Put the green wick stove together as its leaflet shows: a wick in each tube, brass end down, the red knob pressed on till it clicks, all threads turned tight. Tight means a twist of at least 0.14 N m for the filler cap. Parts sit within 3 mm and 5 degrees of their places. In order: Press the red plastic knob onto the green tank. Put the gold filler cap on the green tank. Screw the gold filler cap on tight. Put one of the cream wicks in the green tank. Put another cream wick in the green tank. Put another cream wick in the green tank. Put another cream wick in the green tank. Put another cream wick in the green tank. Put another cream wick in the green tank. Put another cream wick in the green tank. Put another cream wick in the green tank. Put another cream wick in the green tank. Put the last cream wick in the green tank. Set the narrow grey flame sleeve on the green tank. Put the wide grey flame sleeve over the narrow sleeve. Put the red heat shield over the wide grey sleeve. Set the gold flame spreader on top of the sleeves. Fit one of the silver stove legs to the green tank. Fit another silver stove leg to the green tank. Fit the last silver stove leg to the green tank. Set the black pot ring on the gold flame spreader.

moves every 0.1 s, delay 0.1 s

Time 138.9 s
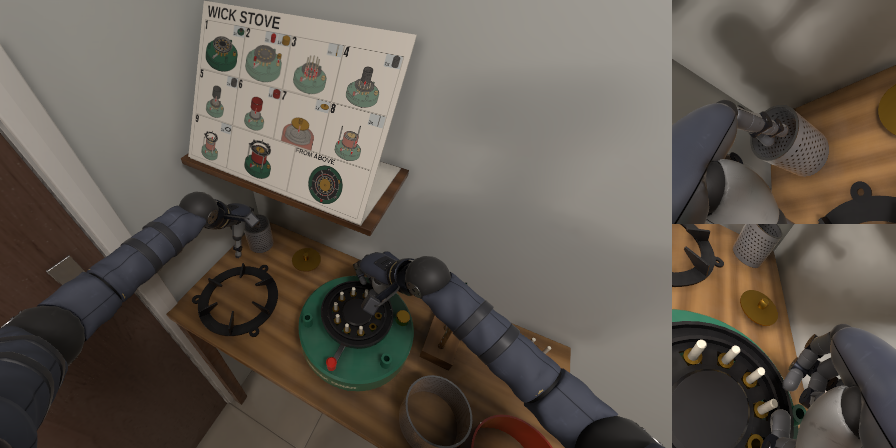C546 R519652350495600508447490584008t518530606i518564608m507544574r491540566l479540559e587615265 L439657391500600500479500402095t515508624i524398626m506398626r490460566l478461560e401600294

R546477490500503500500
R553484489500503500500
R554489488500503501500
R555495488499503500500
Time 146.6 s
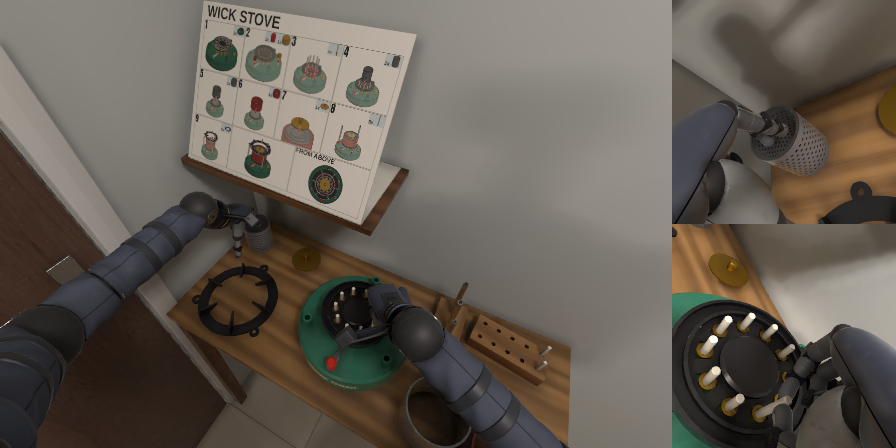C546 R519656331499600509484490598000t517535606i519554608m507544569r490541561l478540555e580626246 L439656391500600500479500402095t515508624i524398626m506398626r490460566l478461560e401600294

R500513500
R500505500
hold
hold
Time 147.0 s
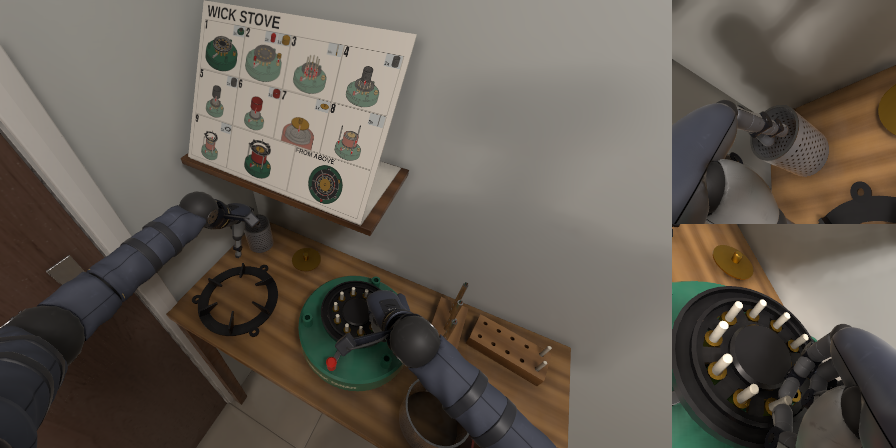C546 R519660331498600510484490598000t517535606i519554608m507544569r490541561l478540555e580626245 L439656391500600500479500402095t515508624i524398626m506398626r490460566l478461560e401600294

Rt501502499i500499499
Rt500501500i500499500
Rt500499500i500501500
Rt500498500i500502500
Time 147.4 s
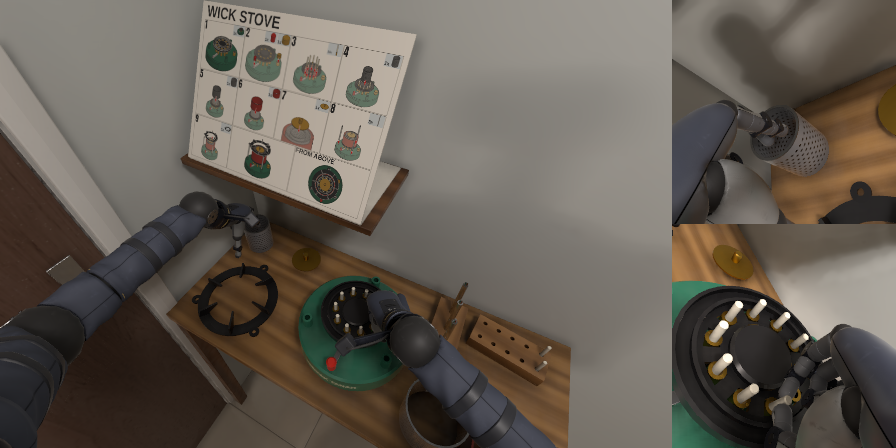C546 R519660331498600510484490598000t518535606i519555608m507544569r490541561l478540555e580626245 L439656391500600500479500402095t515508624i524398626m506398626r490460566l478461560e401600294

Rt500496501i500503499
Rt500495501i499504500
Rt500496500i499507500m500500502r500500502l500500502
Rt500499499i499506500r500499503
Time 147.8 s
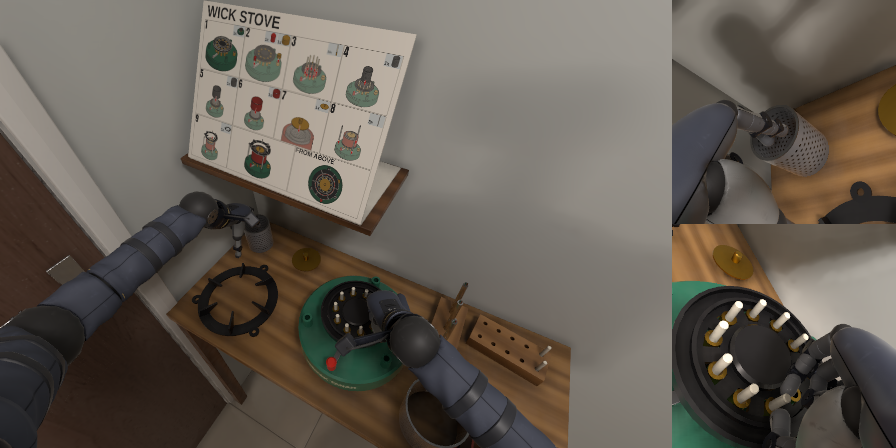C546 R519660331498600510484490598007t518530607i518560608m507544569r490541561l478540556e580626245 L439656391500600500479500402095t515508624i524398626m506398626r490460566l478461560e401600294

Rm500500502r500499503
Rm500500502r500500502l500500501
R500499500m500500502r500500502l500500501
R500493500m500500502
